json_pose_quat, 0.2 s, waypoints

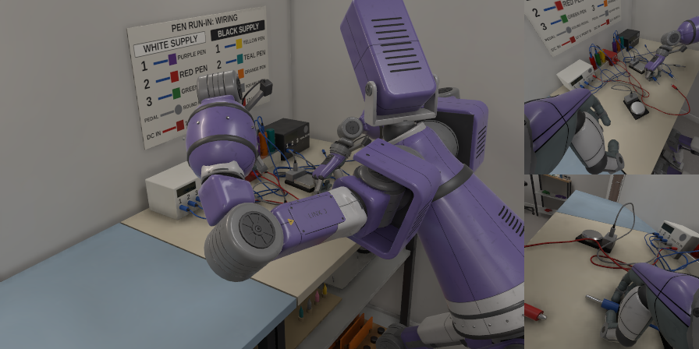R 388 -182 795, -24 13 -96, 48 88 0, 6, tips 18 31 106, 18 62 107, 6 43 75, -10 40 66. L 328 232 1052, -39 -19 -90, -82 52 25, 15, tips 17 -26 107, 17 -68 108, 6 -44 74, -10 -40 66. Base. Camera -254 974 1456, 56 -73 -40, -80 -60 -5
{"right": {"position": [0.388, -0.182, 0.795], "rotation": [0.135, -0.245, -0.959, -0.035], "gripper": 0.006, "thumb": [0.018, 0.031, 0.106], "index": [0.018, 0.062, 0.107], "middle": [0.006, 0.043, 0.075], "ring": [-0.010, 0.040, 0.066]}, "left": {"position": [0.328, 0.232, 1.052], "rotation": [0.222, 0.488, -0.844, -0.017], "gripper": 0.015, "thumb": [0.017, -0.026, 0.107], "index": [0.017, -0.068, 0.108], "middle": [0.006, -0.044, 0.074], "ring": [-0.010, -0.040, 0.066]}, "base": [0.000, 0.000, 0.000]}

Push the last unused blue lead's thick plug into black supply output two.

{"right": {"position": [0.388, -0.182, 0.794], "rotation": [0.135, -0.250, -0.958, -0.036], "gripper": 0.000, "thumb": [0.018, 0.034, 0.104], "index": [0.019, 0.055, 0.105], "middle": [0.006, 0.044, 0.074]}, "left": {"position": [0.329, 0.232, 1.052], "rotation": [0.222, 0.485, -0.846, -0.018], "thumb": [0.017, -0.025, 0.107]}}
